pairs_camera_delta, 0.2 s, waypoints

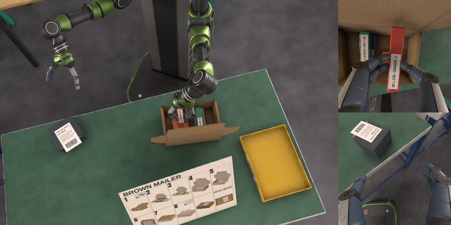R -470 -133 1446, -20 84 50, -94 -32 16, 126, tips 0 -72 146, 12 71 147, -12 71 147. L 51 24 1373, -5 59 81, -99 6 -10, 19, tips 0 19 144, 12 -17 146, -12 -17 146. Base. Camera 2210, -4 -37 -93

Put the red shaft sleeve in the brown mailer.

R: position x=+0 y=+0 z=+0 grip=+1 thumb thumb_x=+0 thumb_y=-1 thumb_z=+0 index index_x=+0 index_y=+0 index_z=+0 middle middle_x=+0 middle_y=+0 middle_z=+0 | L: position x=+1 y=+7 z=+18 grip=-15 thumb thumb_x=+0 thumb_y=-20 thumb_z=-8 index index_x=+0 index_y=+18 index_z=-8 middle middle_x=+0 middle_y=+17 middle_z=-7
